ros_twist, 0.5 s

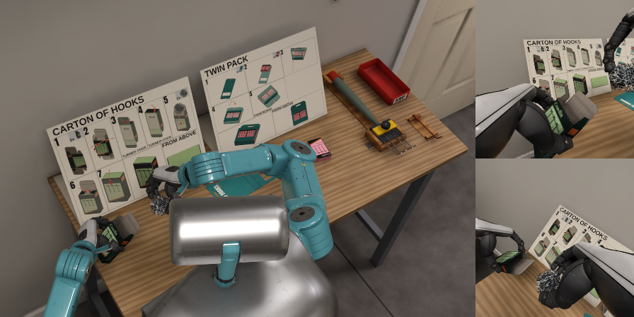R 406 -114 219, -5 25 -97, 100 0 -5, 46, tips 15 16 124, 21 77 126, 4 76 125. L 439 9 125, -9 -64 -77, -99 15 0, 59, tips 15 -9 124, 21 -83 125, 4 -83 125. Base. Camera -318 417 1567, 42 -45 -79, -65 -76 9

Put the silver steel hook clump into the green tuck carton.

right_twist: {linear: {x: 0.044, y: 0.103, z: 0.006}, angular: {x: -0.28, y: -0.06, z: -0.26}}
right_gripper: {position: 0.031}
right_thumb: {thumb_x: 0.000, thumb_y: 0.000, thumb_z: 0.000}
right_index: {index_x: 0.000, index_y: 0.000, index_z: 0.000}
right_middle: {middle_x: 0.000, middle_y: 0.000, middle_z: 0.000}
left_twist: {linear: {x: 0.001, y: 0.000, z: 0.001}, angular: {x: 0.00, y: 0.00, z: 0.00}}
left_gripper: {position: 0.044}
left_thumb: {thumb_x: 0.000, thumb_y: 0.000, thumb_z: 0.000}
left_index: {index_x: 0.000, index_y: 0.000, index_z: 0.000}
left_middle: {middle_x: 0.000, middle_y: 0.000, middle_z: 0.000}
cmd_vel: {linear: {x: 0.000, y: 0.000}, angular: {z: 0.000}}
